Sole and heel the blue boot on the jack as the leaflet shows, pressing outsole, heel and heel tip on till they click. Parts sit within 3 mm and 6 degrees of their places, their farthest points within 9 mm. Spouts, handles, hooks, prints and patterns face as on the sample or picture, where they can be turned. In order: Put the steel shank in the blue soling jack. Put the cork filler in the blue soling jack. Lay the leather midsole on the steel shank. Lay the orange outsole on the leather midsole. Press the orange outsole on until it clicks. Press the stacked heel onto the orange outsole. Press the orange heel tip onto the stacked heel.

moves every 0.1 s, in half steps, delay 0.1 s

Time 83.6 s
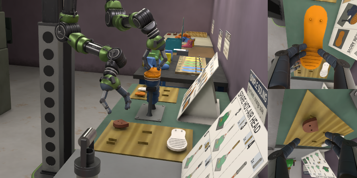C516 R488617576536583457586488549068t500457645i512542647m488542647e417547660 L527581627499600502599502483029t500523644i512477646m488476645e474530707

L497500501t500504502m500499501
L497504501
L497510503
L498516504
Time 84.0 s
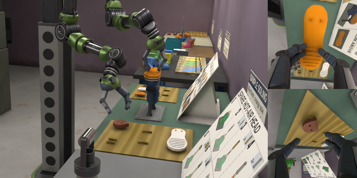C516 R488617576536583457586488549068t500457645i512542647m488542647e417547660 L526581626499600502599502483032t500525645i512476647m488476646e474530707

L498520504
L498528504
L497532503
L497532503t500502501m500500501
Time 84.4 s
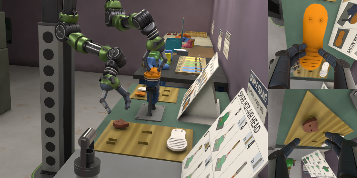C516 R487617576536583457586488549068t500457645i512542647m488542647e417547660 L527582626500600501599500483031t500524645i512476647m488475646e474530707

L497528503
L497520503t500503502
L497510503t500506502i500497500m500497502
L497498503t500507502
